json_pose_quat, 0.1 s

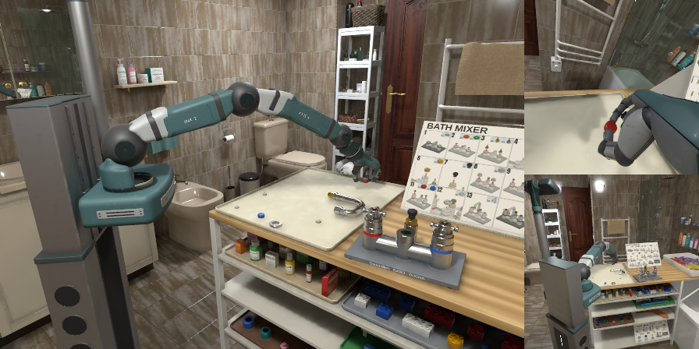R 807 249 916, 2 28 -96, 100 -7 0, 7, tips 18 31 107, 19 62 108, 6 44 63. Base. Camera 358 -923 1359, 6 95 -31, 100 -8 -4
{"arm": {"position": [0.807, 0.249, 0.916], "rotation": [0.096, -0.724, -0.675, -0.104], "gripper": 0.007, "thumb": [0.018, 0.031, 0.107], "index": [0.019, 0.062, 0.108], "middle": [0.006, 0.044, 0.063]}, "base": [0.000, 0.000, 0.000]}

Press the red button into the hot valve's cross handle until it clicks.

{"arm": {"position": [0.791, 0.195, 0.930], "rotation": [0.092, -0.744, -0.653, -0.107], "gripper": 0.000, "thumb": [0.018, 0.037, 0.103], "index": [0.020, 0.053, 0.104], "middle": [0.006, 0.045, 0.063]}}
